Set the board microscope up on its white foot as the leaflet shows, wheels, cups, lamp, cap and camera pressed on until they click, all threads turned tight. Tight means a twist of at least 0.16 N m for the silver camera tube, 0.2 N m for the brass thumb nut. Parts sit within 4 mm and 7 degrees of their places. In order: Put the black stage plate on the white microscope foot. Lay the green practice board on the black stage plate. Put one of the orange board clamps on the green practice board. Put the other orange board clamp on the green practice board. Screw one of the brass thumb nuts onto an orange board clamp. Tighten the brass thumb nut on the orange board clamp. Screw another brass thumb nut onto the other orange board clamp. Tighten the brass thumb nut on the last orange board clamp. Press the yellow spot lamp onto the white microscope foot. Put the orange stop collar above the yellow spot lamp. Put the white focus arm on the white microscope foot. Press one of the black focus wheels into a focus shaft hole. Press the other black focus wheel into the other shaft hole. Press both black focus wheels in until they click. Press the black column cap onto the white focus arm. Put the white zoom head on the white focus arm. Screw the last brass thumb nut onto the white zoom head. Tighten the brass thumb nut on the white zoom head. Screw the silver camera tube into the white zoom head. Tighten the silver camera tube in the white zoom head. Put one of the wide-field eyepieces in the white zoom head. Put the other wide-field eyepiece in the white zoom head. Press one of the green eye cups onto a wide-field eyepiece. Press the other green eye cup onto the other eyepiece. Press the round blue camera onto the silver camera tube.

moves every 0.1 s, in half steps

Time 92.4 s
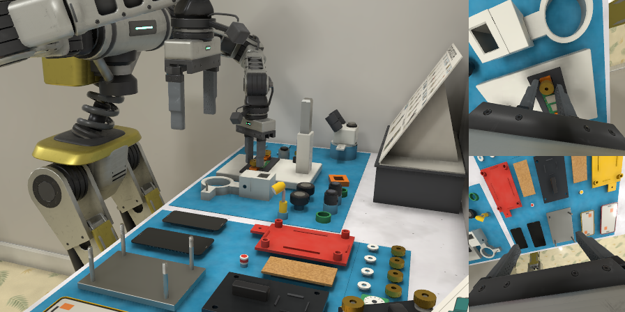C518 R484549448500600500465500406110e420513421 L514608573500600499438501578033e510538643

L500500500500384500500
L498500500500384500500
L498500500500384500500
L500500500500386500500
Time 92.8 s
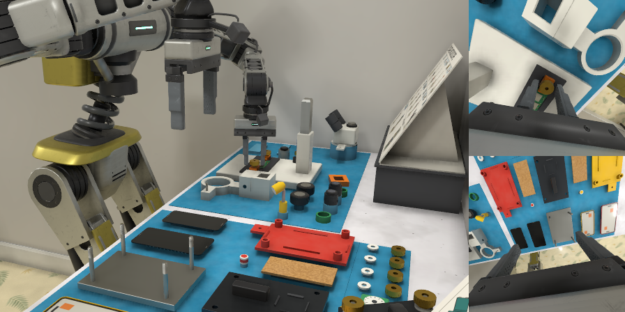C518 R484549448500600500465500406110e420513421 L514608573500600499400500495033e508540643

L500500500500386500500
L500500500500384500500e496508501
L500502500500384500500
L500500498500384500500
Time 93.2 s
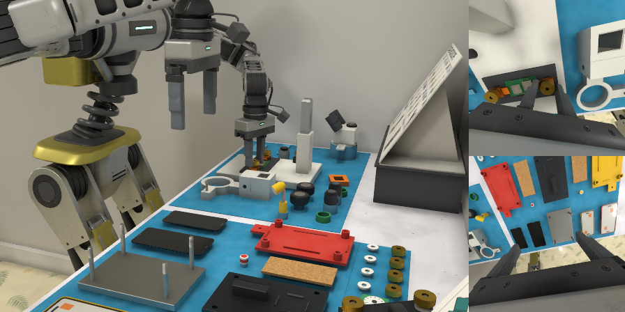C518 R484549448500600500465500406110e420513421 L514608573501600500437500422033e507543644

L500500500500384502500
L500500500498384500500
L500500500498384500500
L498500498500384500500e496510499
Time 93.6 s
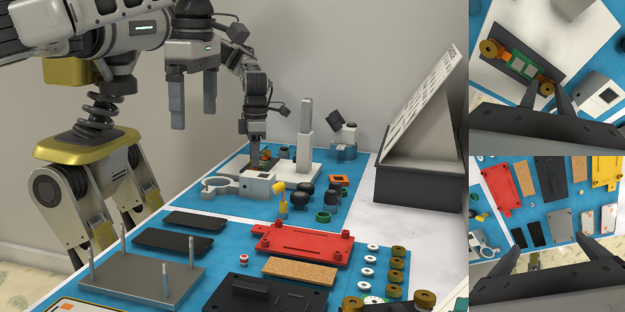C518 R484549448500600500465500406110e420513421 L514608573501600499517499401033e505546644

L500500498500384502500
L500500500500384500500
L500500500500384500500
L500500500500392500486
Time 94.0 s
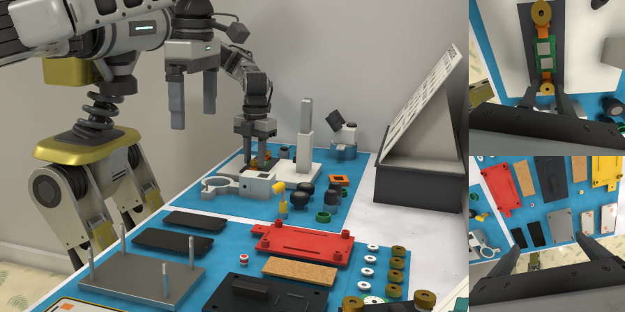C518 R484549448500600500465500406110e420513421 L514608572501600499585499447033e503549644

L500502500500432500500
L500502500500474500500
hold
L500502500500508500500
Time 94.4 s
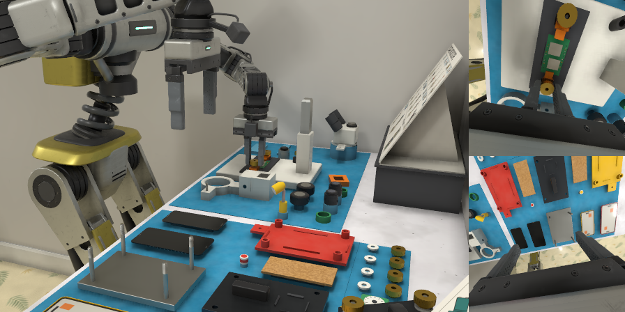C518 R484549448500600500465500406110e420513421 L514608572501600499594499466024e502551644

L500502500500548500500
L500502500500592500500
L500502502500612500500e512478502
L500502502500616500500
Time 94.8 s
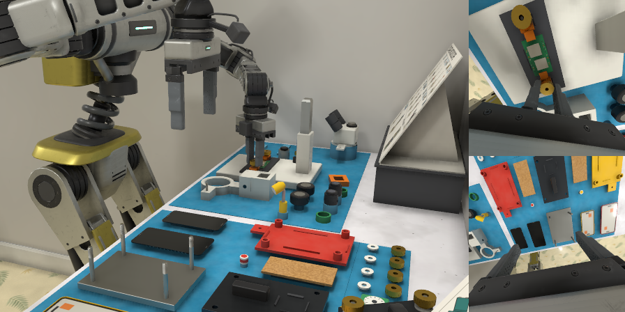C518 R484549448500600500465500406110e420513421 L514608572500600499554499416024e504548644

L500502502500616500500
L500502502500616500500
L500502502500616498500
L500502502500616498500
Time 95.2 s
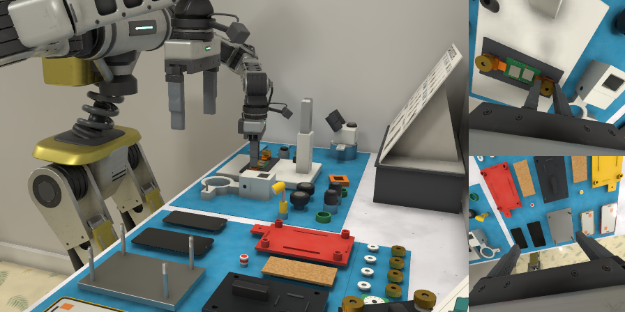C518 R484549448500600500465500406110e420513421 L514608572501600499473499404024e506545644

L500502502500616500500e510482500
L500502502502616500500
L500502502502616500500
L500502502500616500500
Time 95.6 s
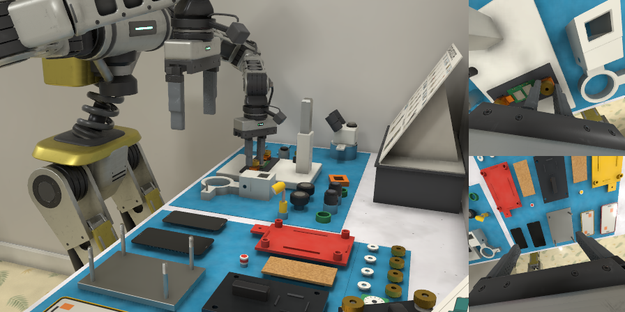C518 R484549448500600500465500406110e420513421 L514608572500600499410500456024e507542644

L500502502500616498500
L500502502500616498500
L500502502502616498500e511482496
L500502502502616498500
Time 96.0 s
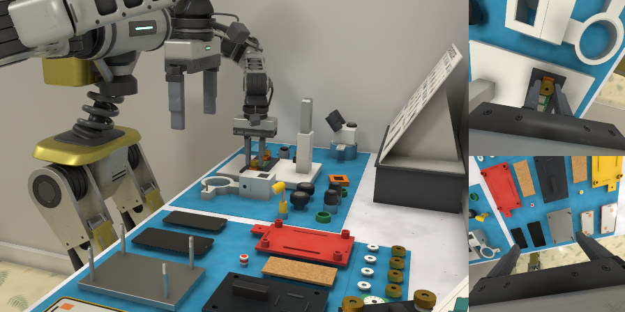C518 R484549448500600500465500406110e420513421 L514608572500600499404501528024e509539643

L502502502500616500500
L502500502500616500500
L502500502500616498500
L502502502500616498500
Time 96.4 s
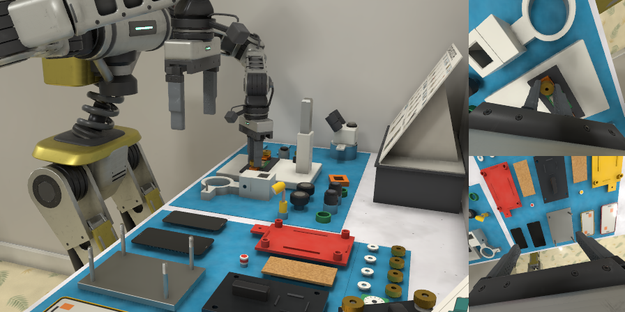C518 R484549448500600500465500406110e420513421 L514608572500600499468501595024e510537643

L502502500500616498500
L502502500500616498500
L502500500500616498500e509482495
L500500500500616498500
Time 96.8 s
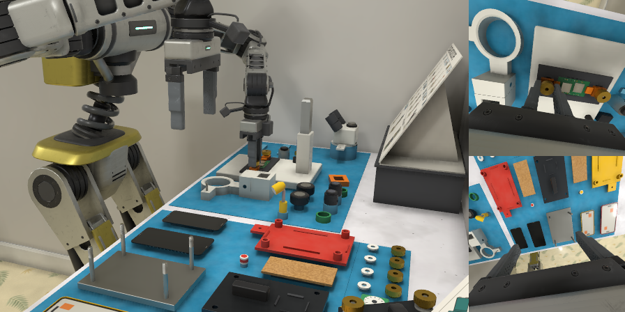C518 R484549448500600500465500406110e420513421 L514608572500600499549501587024e512534642

L500500500500616498500
L500500500500608498500
L500500500500570500500
hold
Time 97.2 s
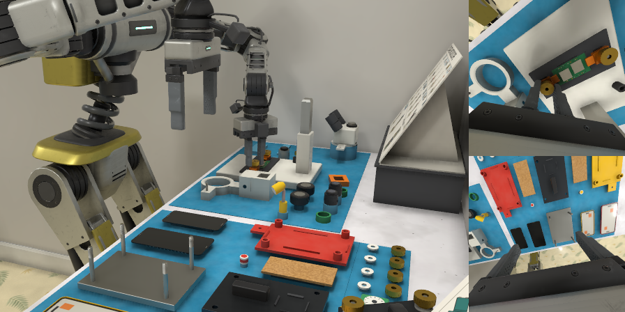C518 R484549448500600500465500406110e420513421 L514608572500600499591500542024e513532641

hold
hold
L500500500500500500510
L500500500500500500509
hold
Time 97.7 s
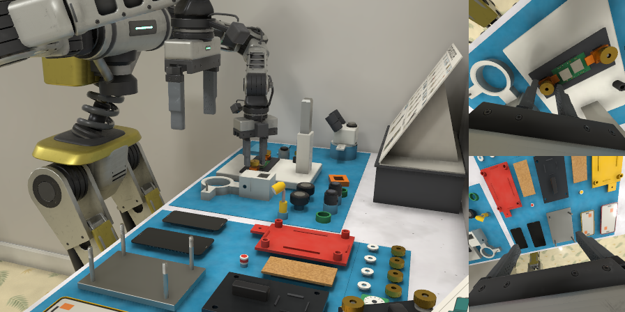C518 R484549448500600500465500406110e420513421 L514608572500600499591500542033e513532641

hold
L500500500500474500500
L500500500500426500500
L502500500500390500500
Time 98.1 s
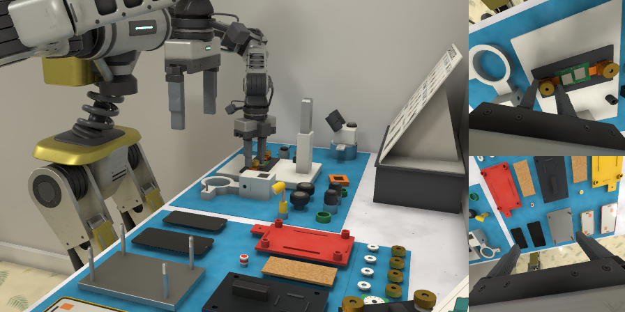C518 R484549448500600500465500406110e420513421 L514608572500600499571500570033e512533642

L502500502500380500500
L502500502500378500500e495508503
L500500500500378500500
L500500500500378500500
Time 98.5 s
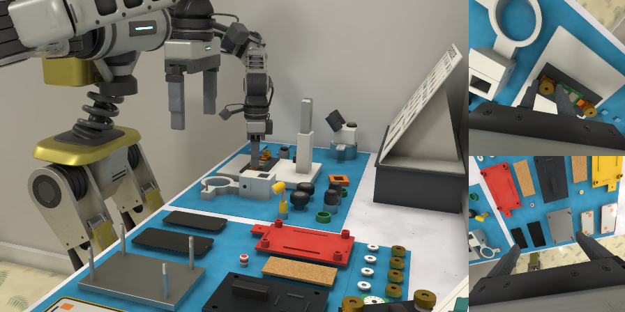C518 R484549448500600500465500406110e420513421 L515608572501600499490501600033e511535642

L500500500500378500500
L500500500500378500500
L498502500500378502500
L498502502500376502500e493510503
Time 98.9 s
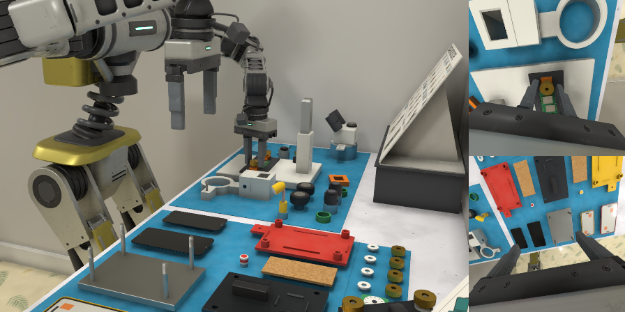C518 R484549448500600500465500406110e420513421 L514609572500600499416500555033e509539643

L500500502500376500500
L500498500500378500500
L498500500500378500500
L500500500500378500500
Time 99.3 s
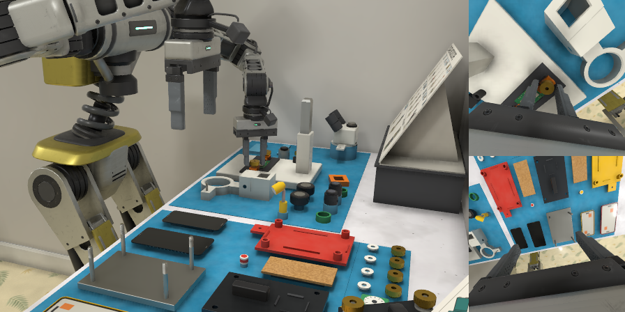C518 R484549448500600500465500406110e420513421 L514608573501600500405500469033e508541644

L500500500500378500500e496508501
L500500498500378500500
L500500498500378500500
L498502500498378502500
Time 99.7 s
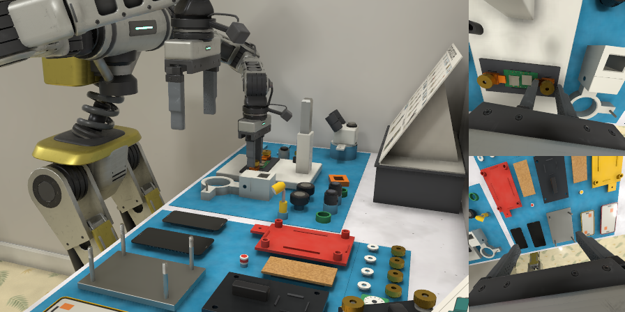C518 R484549448500600500465500406110e420513421 L514608572500600500465500407033e507544644

L500502500498378500500
L500500500500378500500
L500500498500378502500e494512499
L500500500500376500500
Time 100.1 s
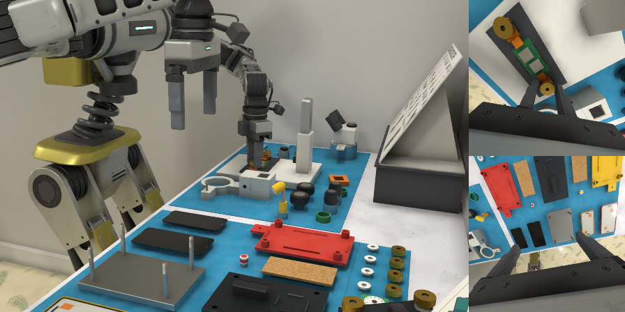C518 R484549448500600500465500406110e420513421 L514609572500600499551499414033e504547644

L500500500500376500500
L500500500500404500486
L500500500500452500500
hold
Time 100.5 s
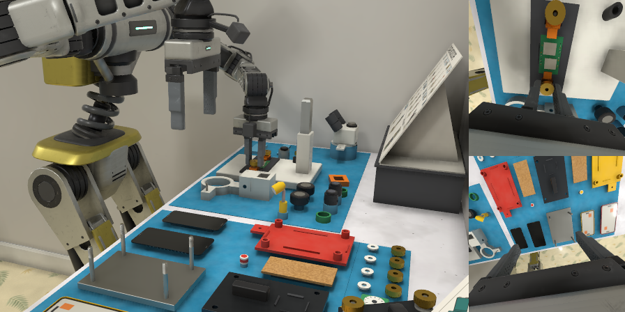C518 R484549448500600500465500406110e420513421 L514609572501600499588499453024e503550644

hold
L500500500500528500500
L498500500500574500500
L498500500500610500500
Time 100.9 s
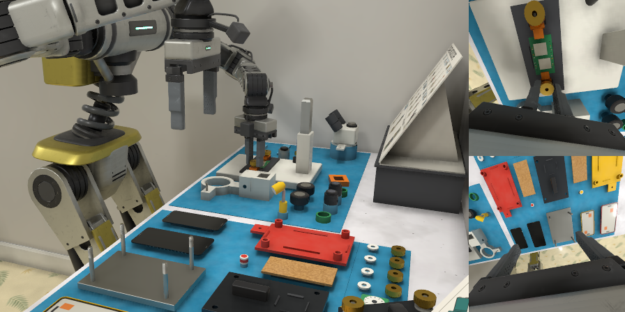C518 R484549448500600500465500406110e420513421 L514609572501600499567499426024e503549644

L498500500500622500500e512480500
L498500502500622500500
L498500502500622500500
L498500502500622500500
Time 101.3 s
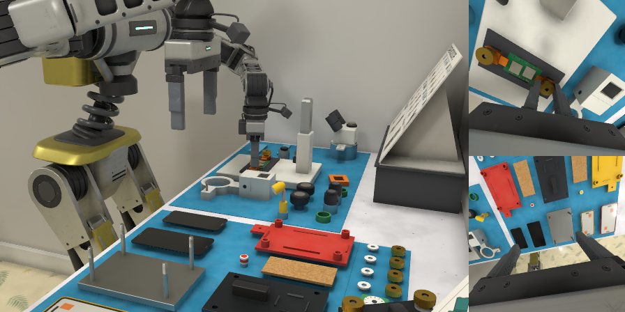C518 R484549448500600500465500406110e420513421 L514609572500600499484499401024e505546644

L498500502500622500500
L498500502500624500500e510480500
L500500502500624500500
L500500502500622498500
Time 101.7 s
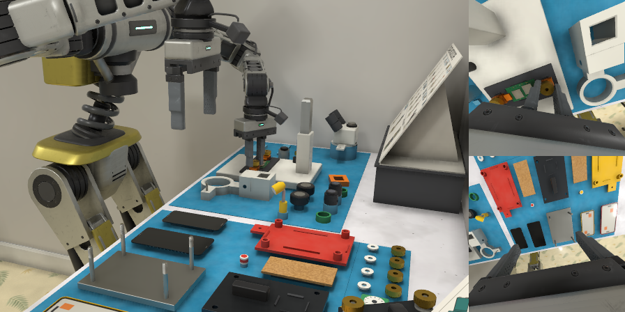C518 R484549448500600500465500406110e420513421 L514609572500600499413500450024e507542644

L500500502500622498500
L500500502502622498500
L500500502502622498500
L500500502502622498500e510482498
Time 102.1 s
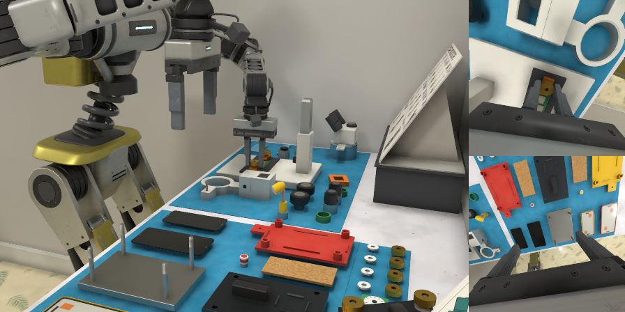C518 R484549448500600500465500406110e420513421 L514609572500600499403500526024e509540643

L502500502500622500500
L502500502500624500500
L502500502500624498500
L502500502500622498500
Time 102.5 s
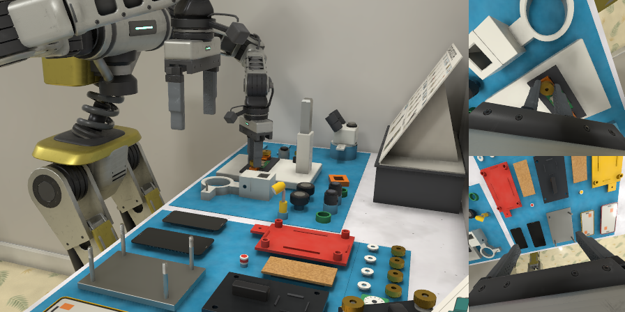C518 R484549448500600500465500406110e420513421 L514609572500600499470501595024e510537643

L502500502500622498500
L502500500500622498500e509482495
L502500500500622498500
L502500500500622498500
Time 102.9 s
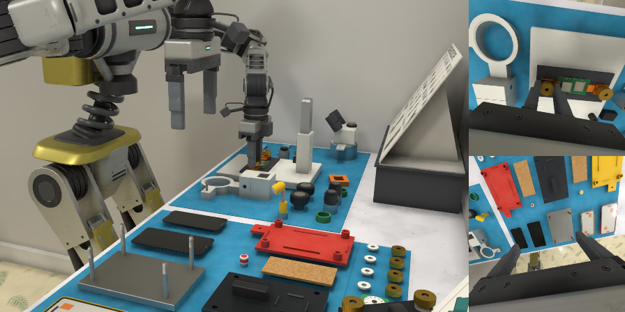C518 R484549448500600500465500406110e420513421 L514609572500600499555501583024e512534642

L502500500500622498500
L502500500500596500500
L502500500500550500500
hold
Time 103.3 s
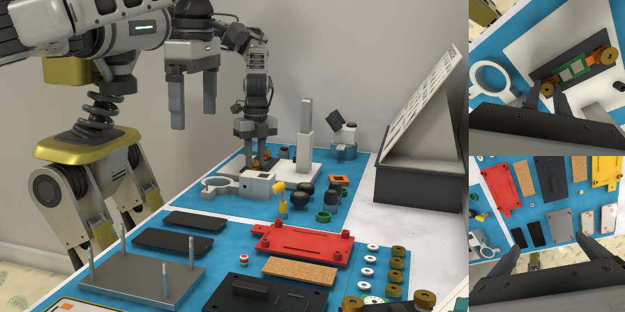C518 R484549448500600500465500406110e420513421 L514609572500600499591500542024e513532641

hold
hold
L500500500500498500510
L502500500500498500509
hold
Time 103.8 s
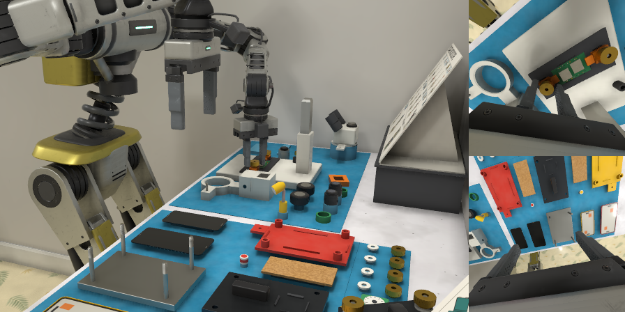C518 R484549448500600500465500406110e420513421 L515609572500600499591500542033e513532641

hold
L498500500500474500500
L498500500500426500500
L500500500500392500500
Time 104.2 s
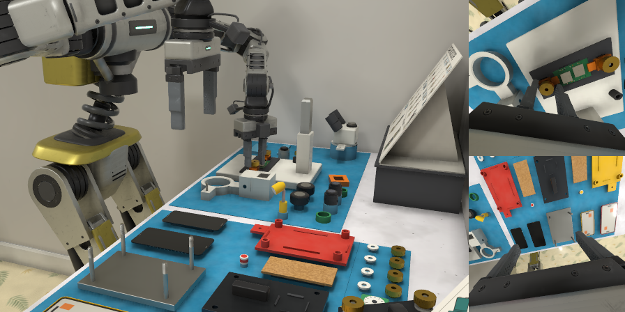C518 R484549448500600500465500406110e420513421 L514609572500600499578500562033e512533642

L500500500500380500500e495510503
L502500500500378500500
L500500500500376500500
L500500502500376500500
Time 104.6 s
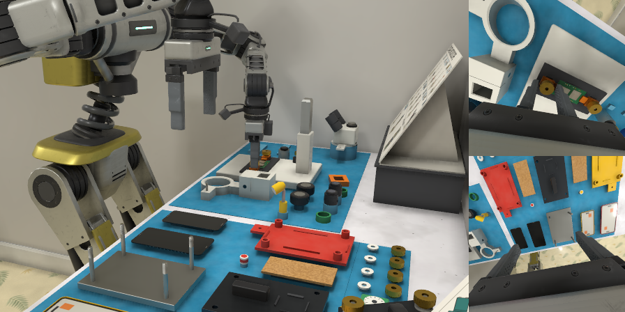C518 R484549448500600500465500406110e420513421 L515609572500600499501501600033e511536642

L500500502500378500500
L500500500500378500500e496508501
L500500500500378500500
L500500500500378500500
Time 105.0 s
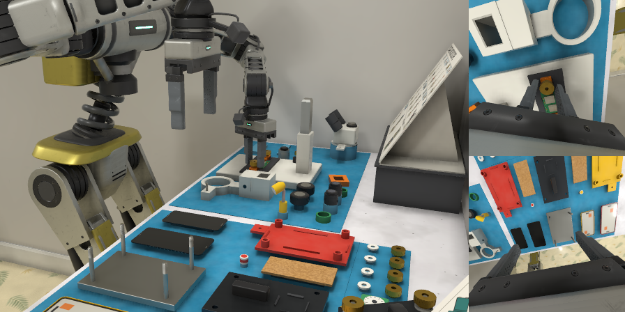C518 R484549448500600500465500406110e420513421 L514609573501600499423501564033e509538643

L498500500500378502500
L498500500500378502500
L500500500500378500500
L500500500500378500500e496510501
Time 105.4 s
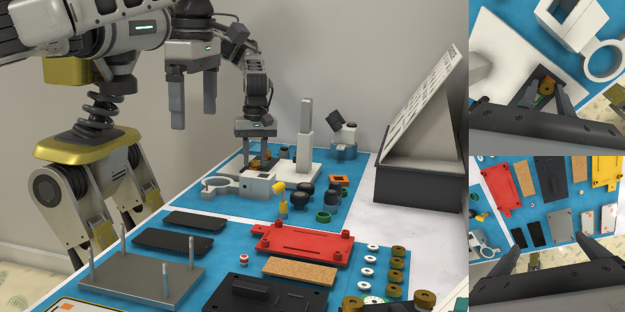C518 R484549448500600500465500406110e420513421 L514609573500600500400500491033e508541643

L498500500500378500500
L500500500500376500500
L498500500500376500500
L500500500500378500500
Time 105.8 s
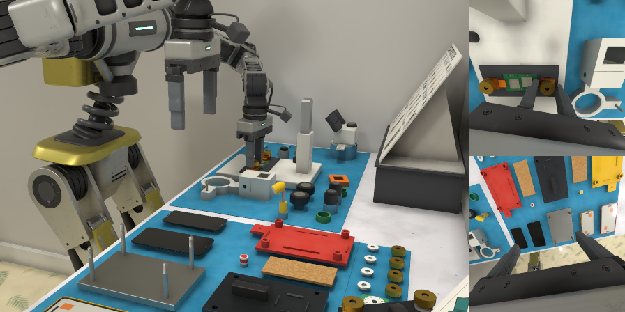C518 R484549448500600500465500406110e420513421 L514609573500600500455500411033e506544644

L500500498498378500500e494508501
L500502498498378500500
L500500500500378502500
L500500500500378502500
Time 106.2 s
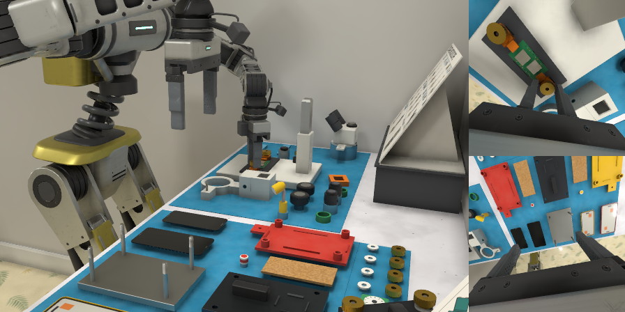C518 R484549448500600500465500406110e420513421 L514609572500600499541499409033e505547644

L500500500500378500500
L500502500500404500486
L500500500500452500500
hold
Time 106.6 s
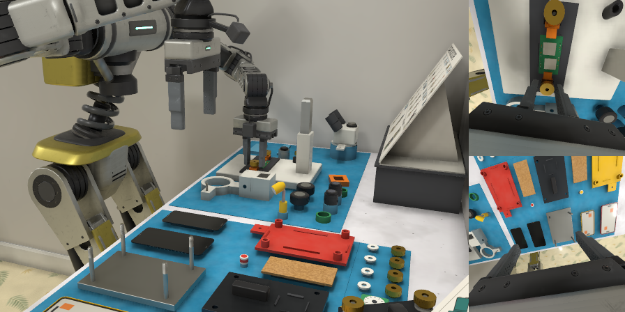C518 R484549448500600500465500406110e420513421 L514609572500600499587499452033e503550644

hold
L500500500500500500500
hold
hold
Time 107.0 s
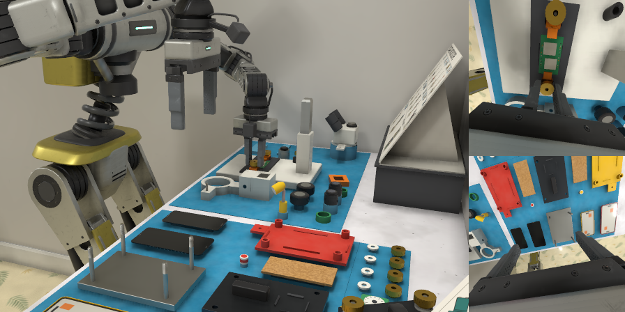C518 R484549448500600500465500406110e420513421 L514609572501600499588499453024e503550644

hold
L498500500500528500500
L498500500500574500500
L498500500500608500500e512480500
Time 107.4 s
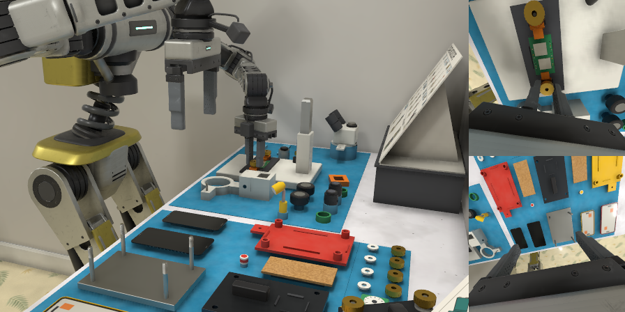C518 R484549448500600500465500406110e420513421 L514609572501600499567499426024e503549644

L498500500500620500500
L498500502500624500500
L498500502500624500500
L498500502500624500500
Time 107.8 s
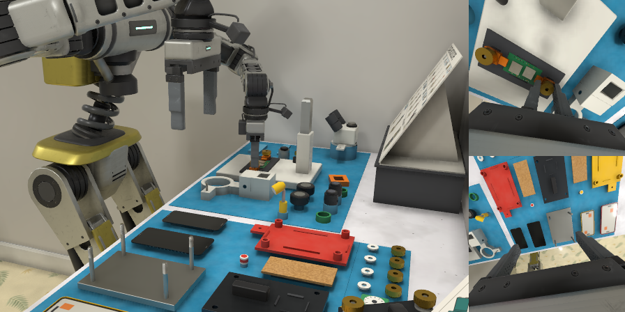C518 R484549448500600500465500406110e420513421 L514609572500600499495499400024e505546644

L498500502500622500500
L498500502500622498500e510480500
L500500502500622498500
L500500502502624500500
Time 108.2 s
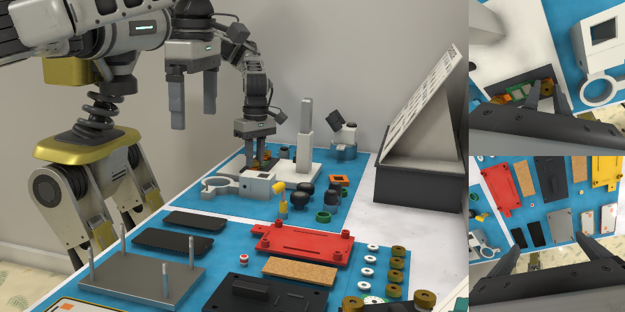C518 R484549448500600500465500406110e420513421 L514609572501600499413500450024e507542644

L499500504502624500500
L499500504502622498500
L500500502500622498500
L500500502500622498500e511480496
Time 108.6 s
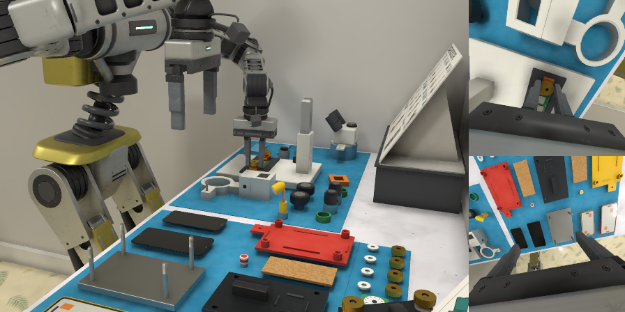C518 R484549448500600500465500406110e420513421 L514609572500600499407501537024e509540643

L502500502500622498500
L502500502502622498500
L502500502500622498500
L502500502500622498500
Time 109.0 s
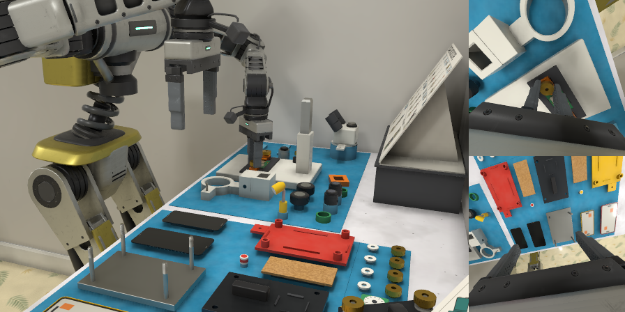C518 R484549448500600500465500406110e420513421 L514609572500600499470501595024e510537643

L502500502500622498500
L502500500500624498500
L502500500500624498500
L502500500500622498500
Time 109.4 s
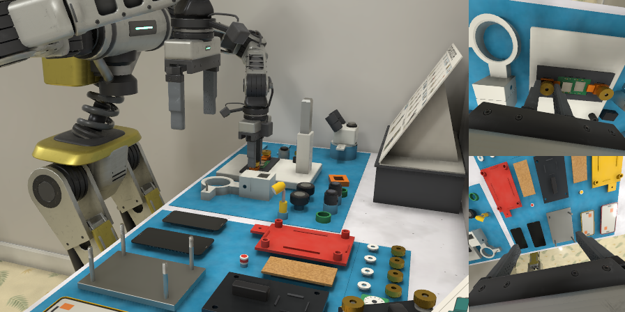C518 R484549448500600500465500406110e420513421 L514609572500600499556501583024e512534642

L502500500500622498500e509482493
L502500500500596498500
L500500500500548500500
L500500500500514500500
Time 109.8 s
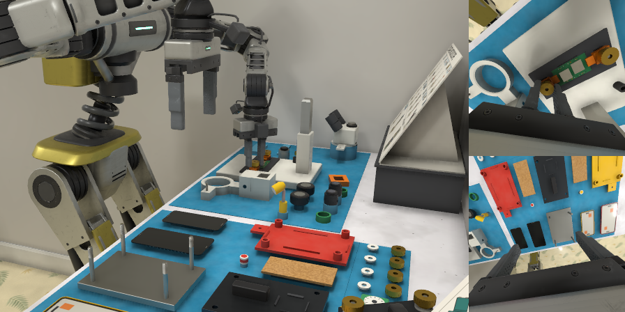C518 R484549448500600500465500406110e420513421 L514609572500600499591500542024e513532641

hold
hold
L500500500500500500510
L500500500500500500509
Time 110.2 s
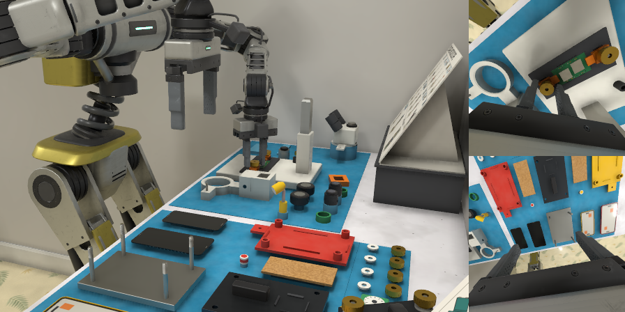C518 R484549448500600500465500406110e420513421 L514609572500600499591500541034e513532641

hold
hold
L500500500500472500500
L502500500500426500500
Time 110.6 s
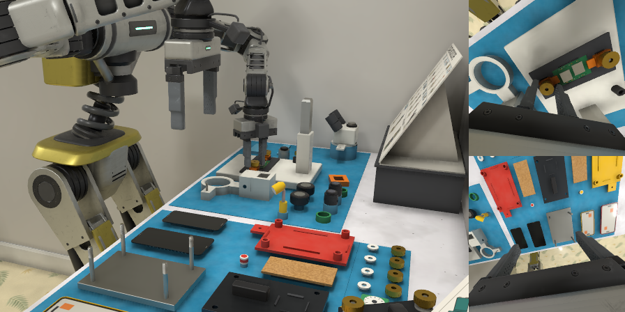C518 R484549448500600500465500406110e420513421 L514609572500600499584500554033e513532641

L502500500500392500500
L500500500500380500500
L500500502500376500500
L500500502500376500500
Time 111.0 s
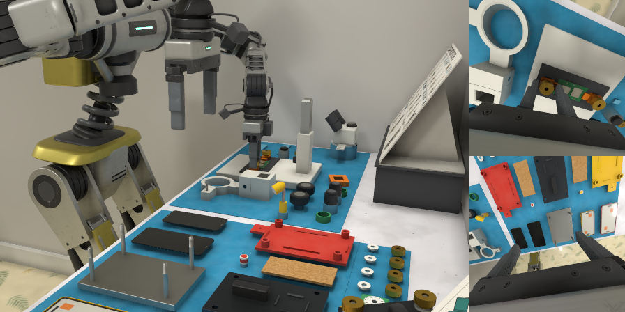C518 R484549448500600500465500406110e420513421 L515609573501600499512501599033e511535642

L500500500500378502500e496508501
L500500500500378502500
L500500500500378500500
L498502502500378500500
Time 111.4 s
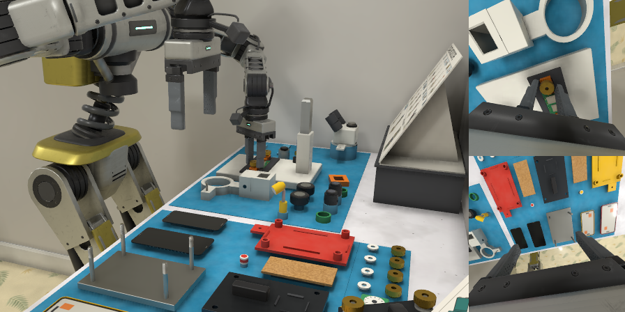C518 R484549448500600500465500406110e420513421 L515609573500600499439501579033e510537643

L498500500500378500500
L500500500500378500500
L500500500500378500500e496508501
L500500500500376502500
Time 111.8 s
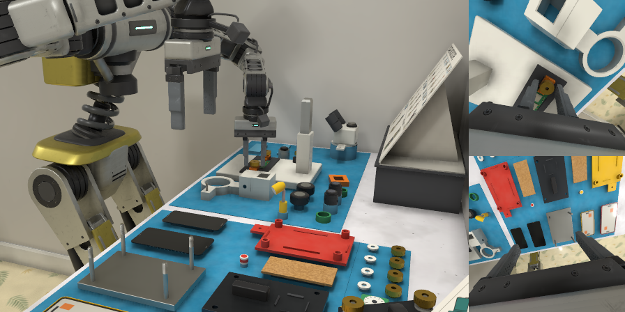C518 R484549448500600500465500406110e420513421 L514609573501600500400501491033e508540643

L498500500500376502500
L498500500500378500500
L500500500500378500500
L500500498500378500500
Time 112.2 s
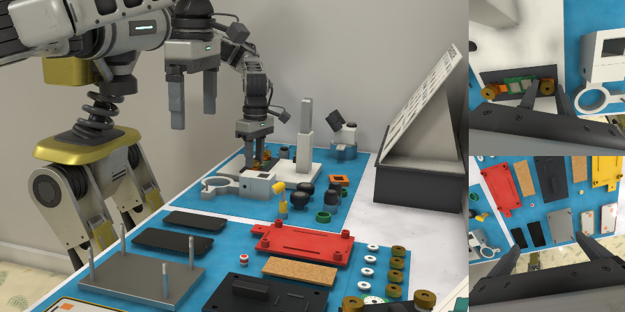C518 R484549448500600500465500406110e420513421 L514609573500600500445500416033e506543644

L500502498500378500500e496510499
L500500498500378500500
L500500500500378500500
L500500500500378500500
